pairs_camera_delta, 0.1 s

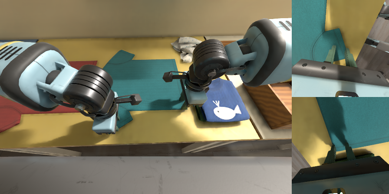R 149 24 436, 0 53 85, -3 -85 53, 29. L -107 95 391, 0 53 85, 3 85 -53, 29. Base. Head 0 58. Camera 397, 0 -53 -85

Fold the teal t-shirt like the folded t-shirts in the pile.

R: position x=+0 y=-1 z=+2 grip=-5 | L: position x=+0 y=+0 z=+2 rotation rx=+0.0 ry=+0.0 rz=-0.1 grip=-5 | base forward=+0 left=+0 turn_left=+0.0 | head pan=+0.0 tilt=-0.1
